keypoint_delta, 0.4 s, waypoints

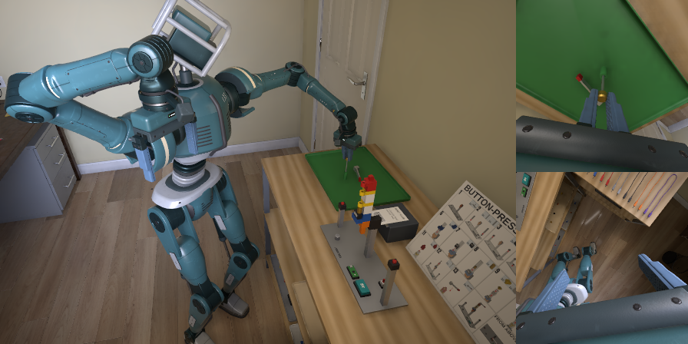R -188 369 602, 0 100 0, -57 0 -82, 110. L 355 796 1282, 13 98 11, -65 0 76, 15. Base. Camera 916, -2 56 83, 100 4 0

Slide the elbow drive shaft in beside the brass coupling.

L500483500509500489490500511 B500500500
